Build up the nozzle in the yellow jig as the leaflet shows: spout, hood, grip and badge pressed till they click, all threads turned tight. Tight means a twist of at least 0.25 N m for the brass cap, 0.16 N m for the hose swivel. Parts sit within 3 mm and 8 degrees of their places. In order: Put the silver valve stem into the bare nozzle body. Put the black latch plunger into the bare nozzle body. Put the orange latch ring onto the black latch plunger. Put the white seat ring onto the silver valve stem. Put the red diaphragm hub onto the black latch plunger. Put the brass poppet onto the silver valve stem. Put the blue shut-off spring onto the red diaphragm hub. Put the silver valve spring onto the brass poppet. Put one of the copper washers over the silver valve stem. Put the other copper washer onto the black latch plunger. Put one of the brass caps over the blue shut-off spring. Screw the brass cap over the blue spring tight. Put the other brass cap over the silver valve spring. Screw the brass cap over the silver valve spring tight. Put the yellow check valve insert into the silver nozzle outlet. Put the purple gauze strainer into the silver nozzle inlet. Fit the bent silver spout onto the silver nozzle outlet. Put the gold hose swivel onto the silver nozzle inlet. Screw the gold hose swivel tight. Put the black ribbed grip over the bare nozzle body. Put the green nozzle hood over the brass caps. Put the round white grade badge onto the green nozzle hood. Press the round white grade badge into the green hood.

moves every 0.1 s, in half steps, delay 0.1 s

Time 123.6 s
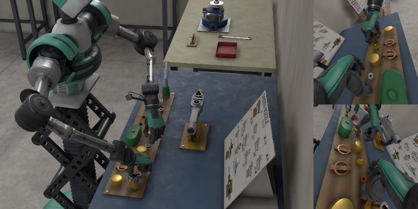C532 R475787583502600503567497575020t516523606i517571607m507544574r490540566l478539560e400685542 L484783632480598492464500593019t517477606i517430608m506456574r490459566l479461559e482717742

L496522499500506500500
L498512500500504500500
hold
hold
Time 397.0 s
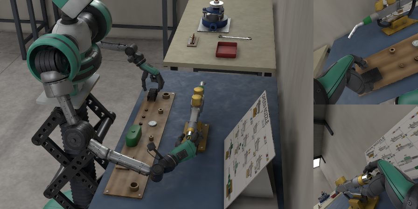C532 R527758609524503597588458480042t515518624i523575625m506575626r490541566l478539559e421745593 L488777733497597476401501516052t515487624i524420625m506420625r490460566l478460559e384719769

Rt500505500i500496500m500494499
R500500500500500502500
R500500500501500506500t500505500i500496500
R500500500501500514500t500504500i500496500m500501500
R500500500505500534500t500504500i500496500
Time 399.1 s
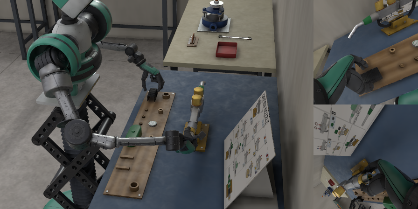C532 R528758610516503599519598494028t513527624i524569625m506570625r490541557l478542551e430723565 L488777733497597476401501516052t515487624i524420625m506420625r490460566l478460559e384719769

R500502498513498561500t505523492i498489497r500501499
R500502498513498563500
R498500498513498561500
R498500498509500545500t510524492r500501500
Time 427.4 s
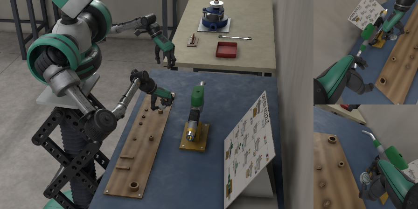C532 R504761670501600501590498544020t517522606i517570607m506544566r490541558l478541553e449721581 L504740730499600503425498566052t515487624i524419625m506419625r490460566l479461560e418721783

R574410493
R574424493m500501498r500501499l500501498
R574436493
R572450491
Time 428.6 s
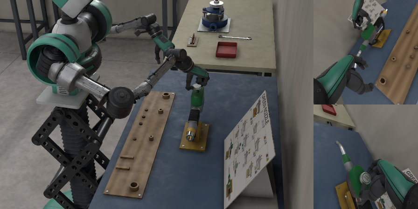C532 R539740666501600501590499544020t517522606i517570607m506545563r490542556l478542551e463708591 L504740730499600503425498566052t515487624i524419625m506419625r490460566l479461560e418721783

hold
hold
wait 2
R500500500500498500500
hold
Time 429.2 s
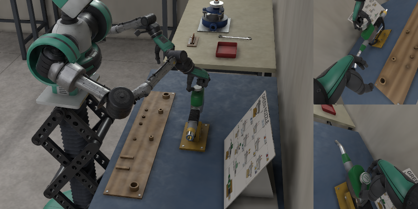C532 R539741666501600501590498544020t517522606i517570607m506545563r490542556l478542551e462708591 L504740730499600503425498566052t515487624i524419625m506419625r490460566l479461560e418721783

hold
hold
R500502498
R502504498500500502500
R502508498
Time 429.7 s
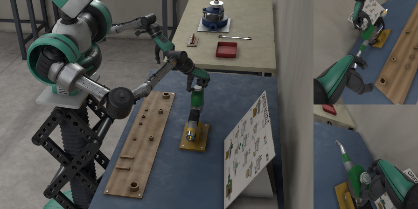C532 R539741666501600501590498545020t517522606i517570607m506545563r490542556l478542551e462708591 L504740730499600503425498566052t515487624i524419625m506419625r490460566l479461560e418721783

R500510500500500502500
R500510500
R500508500
R500506500
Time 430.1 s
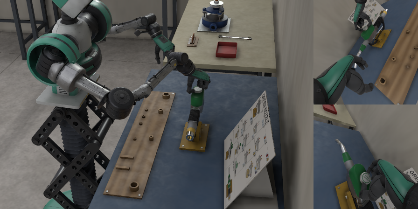C532 R540743666500600501590500545020t517522606i517570607m506545563r490542556l478542551e462709591 L504740730499600503425498566052t515487624i524419625m506419625r490460566l479461560e418721783

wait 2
Rt500502500i500497500
Rt500499500i500499500
Ri500501500
Rt500498500i500502500
Rt500498500i500502500
Rt499497500i500503500
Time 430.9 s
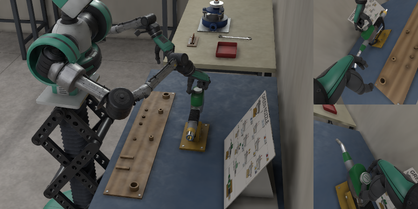C532 R539744666500600501590499545023t517521606i517572608m506545563r490542556l478542551e462709591 L504740730499600503425498566052t515487624i524419625m506419625r490460566l479461560e418721783

Rt499496500i499505500m500499504r500500503l500498503
Ri499506500m500499506r500499504l500499503
Rm500500507r500498507l501498506
Ri499503500m500500506l501499503
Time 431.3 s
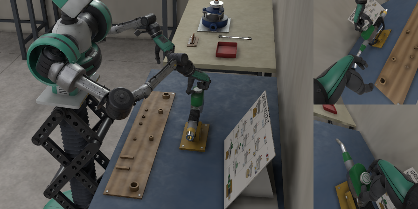C532 R539744666500600501590499545029t516517606i516578607m506544568r490541560l478541554e462709591 L504740730499600503425498566052t515487624i524419625m506419625r490460566l479461560e418721783

R500496500i499500500m500500505r500500504
R500488500i500499500m500499504r500500502l500500502
R498480500503500495500i500498500r500500502
R495476497510500488500r500500502
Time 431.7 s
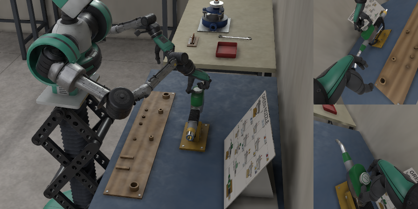C532 R539742666501600502590498545029t516517607i516578607m506543574r490541564l478540557e462709591 L504740730499600503425498566052t515487624i524419625m506419625r490460566l479461560e418721783

R493478495515500483500r500500502l500500502
R491480494518500478500
R491480496519500475500l501500501
R491480496519500475500l501499501
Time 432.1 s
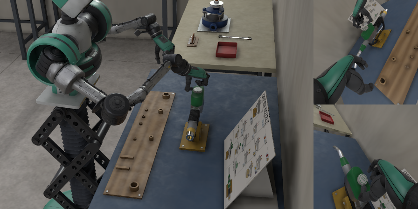C532 R539738665514598512588482543028t516517607i516577607m506543574r490541566l478540559e458712586 L504740730499600502425498566052t515487624i524419625m506419625r490460566l479461560e418721783

R493484497514500481500
hold
hold
R500500500
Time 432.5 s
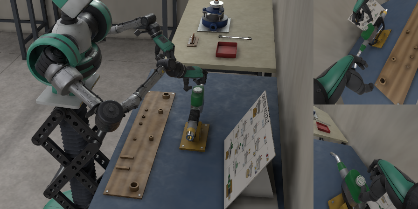C532 R538735665524595520586469541028t516517607i516577607m506543574r490541566l479539560e453716581 L504740730499600503425498566052t515487624i524419625m506419625r490460566l479461560e418721783

hold
Rt504502501i500503502m500500501
Rt527515504i500519507m499503517r500499504l500500501
Rt546535497i503540505m498528545r499509534l500500514
Rt549554483i505556491m498579545r494551554l493522540
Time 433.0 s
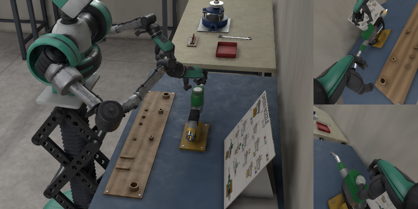C532 R538735665524595520586470541027t531523610i516588613m506543583r490540569l479539560e453716581 L504740730499600503425498566052t515487624i524419625m506419625r490460566l479461560e418721783

Rt527564469i508542488m499600516r493594534l483563538
Rt498557468i509526485m500584484r494596499l478581511
Rt485536479i506510491r497560477l486563488
Rt491513492i502502499m500512490l495526485
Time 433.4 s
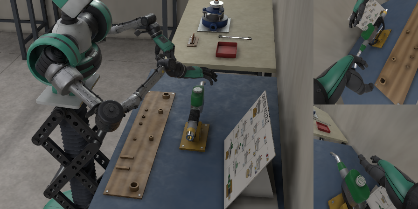C532 R538735665524595520586470542033t569594578i525639601m504646609r483634608l460606599e453716581 L504740730499600503425498566052t515487624i524419625m506419625r490460566l479461560e418721783

Rt494495506i494478518m499483512r500498501l500505496
Rt493480513i491445530m499428519r502452520l503479513
Rt481466513i492417523m501398487r505410500l511443512
Rt470456502i497428508m503416457r507408462l517423482
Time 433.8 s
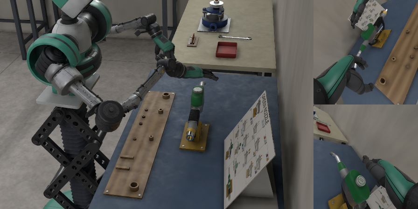C532 R538735665524595520586470542003t555590585i518608623m503607625r484616619l461609597e453716581 L504740730499600503425498566052t515487624i524419625m506419625r490460566l479461560e418721783

Rt470461493m502460453r506445445l514442459
Rt480475495m501492475r503485461
Rt491489498i500495499m501499492l504497484
Rt498497499i500496499l501500495
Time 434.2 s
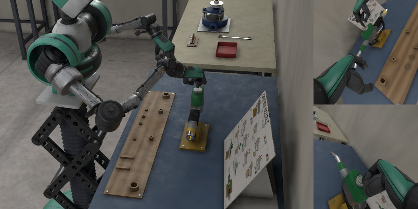C532 R538735665524595520586470541000t524547583i517550625m506544576r490540568l477539563e453716581 L504740730499600503425498566052t515487624i524419625m506419625r490460566l479461560e418721783

R500504500t497499497i500498500l501500497
R500510500t498498499
R500516500t499499499
R500516500t499499499
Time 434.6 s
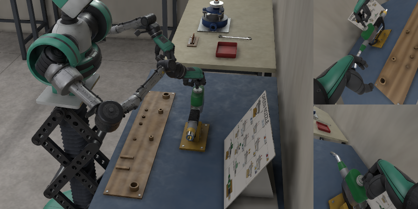C532 R538737665524595520586470542000t522544581i517547624m507544575r490540566l478539560e453716581 L504740730499600503425498566052t515487624i524419625m506419625r490460566l479461560e418721783

R500516500t499500499
R500520500
R500526500i500502501
R500532500
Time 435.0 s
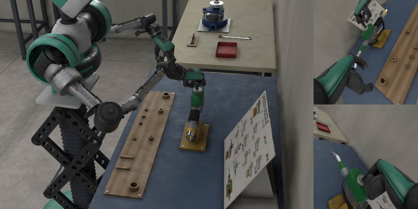C532 R538738665526594520585468541000t521544580i517547624m507544575r490540566l478539560e452717581 L503740730499600503425498566052t515487624i524419625m506419625r490460566l479461560e418721783

R500536500
R500540500i500502501
R500542500
R502544500
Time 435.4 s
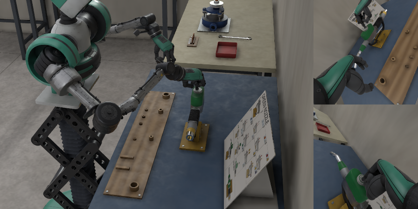C532 R538738665527594521585467541000t521544580i517548625m507544575r490540566l478539560e451718581 L503740730499600503425498566052t515487624i524419625m506419625r490460566l479461560e418721783

Ri499502500 L506502501
R502546502
Ri499503501
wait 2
R502508500i499502501
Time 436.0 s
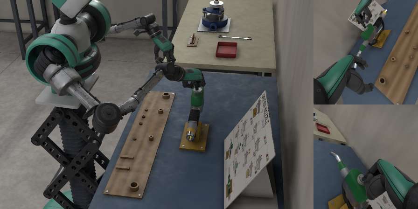C532 R537738665527594522585466541000t521544580i517548625m507544575r490540566l478539560e451718581 L503740729499600503425498566052t515487624i524419625m506419625r490460566l479461560e418721783

R500472498i500501500
R496458493495502507500
R482460481495502507500i500498499
R463472459494502509500
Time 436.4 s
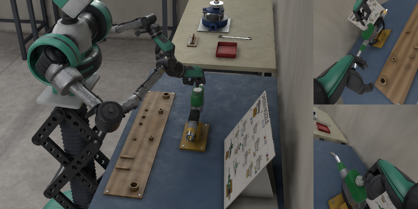C532 R537734665524595519586470541000t521544580i517550625m507544575r490540566l478539560e453716580 L504741730499600502425498566052t515487624i524419625m506419625r490460566l479461560e418721783

R450474439492502510500
R441476423490502512500i500499500
R434480410490502512500
R429484405492502512500e439470423
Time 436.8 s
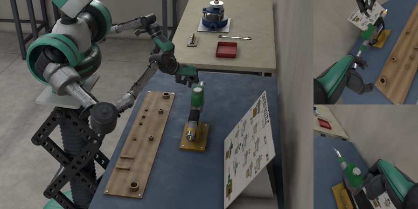C532 R526728651517598513589480541000t521544580i517548625m507544574r490540566l478539560e445711568 L504740730499600502425498566052t515487624i524419625m506419625r490460566l479461560e418721783

R426486403492502512500
R426486401492500512500
R426488401492500512500
R428490401492502512500
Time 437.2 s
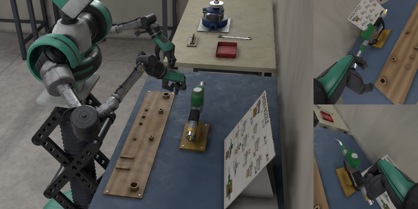C532 R513725633510599508590487541000t521544580i517548624m507544574r490540566l478539560e434706556 L504740730499600502425498566052t515487624i524419625m506419625r490460566l479461560e418721783

R428492401492502512500
R428494401494502509500
R428492403494500509500
R433492408494500509500
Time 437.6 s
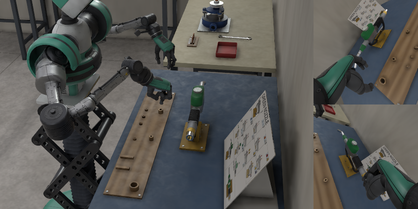C532 R496724610503600503592496540000t521544580i517548624m507544574r490540566l478539560e406691543 L504740730499600502425498566052t515487624i524419625m506419625r490460566l479461560e418721783

R441492416495502507500
R451494431497502505500
R459494443497500505500
R471496459497500505500
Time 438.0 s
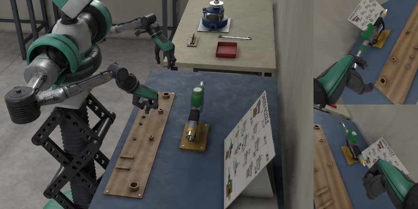C532 R484722594499600500592501539000t521544580i517548624m507544574r490540566l478539560e387672543 L504740730499600502425498566052t515487624i524419625m506419625r490460566l479461560e418721783

R479496470
R488498484
hold
hold
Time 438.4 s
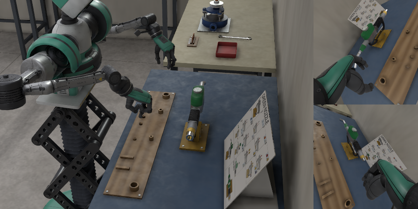C532 R480722589497600499592503539000t521544580i517548624m507544574r490540566l478539560e382667545 L504740730499600503425498566052t515487624i524419625m506419625r490460566l479461560e418721783

hold
Rt500500502i500503501
Rt499498518i499517504m499501511r500499505l500500501
Rt497481538i500534504m498509531r499501524l500497514
Rt495458541i502545501m498538547r497527550l498510539
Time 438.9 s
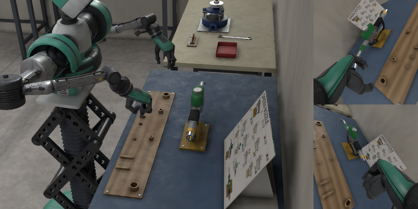C532 R480722589497600499592503539000t520542598i516563628m506544587r490538574l478538563e382667545 L504740730499600503425498566052t515487624i524419625m506419625r490460566l479461560e418721783

Rt496448526i504540497m498559539r496555550l494542547
Rt498462508i504528496m499553520r498564530l493563530
Rt499481498i503514496m500526503r500538508l495555506
Rt499492498m500511499r501518498l500525495
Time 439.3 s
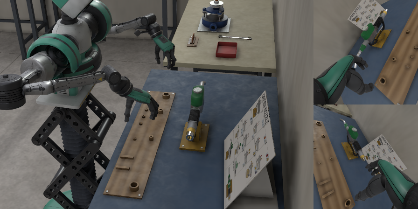C532 R480722589497600499592503539093t516493625i520602625m504600626r487595624l472585610e383667545 L504740730499600503425498566052t515487624i524419625m506419625r490460566l479461560e418721783

Rr500508498l501511494
Rr500507499
Rl500503498
hold
